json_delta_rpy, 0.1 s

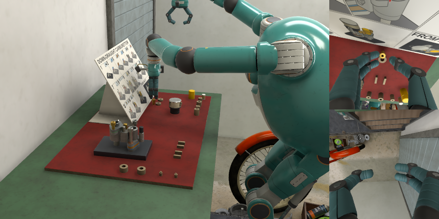R 540 -526 298, 1 0 -100, 100 1 1, 42, tips 0 -30 129, 12 29 130, -12 29 130. L 575 -63 60, 0 0 -100, 14 -99 0, 22, tips 0 20 145, 12 -19 147, -12 -19 147. Base. Camera 262 1387 610, 16 -91 -39, -98 -19 2

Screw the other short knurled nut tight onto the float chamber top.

{"right": {"grip": 0.33}, "left": {"position": {"x": 0.1, "y": -0.1, "z": -5.5}}}
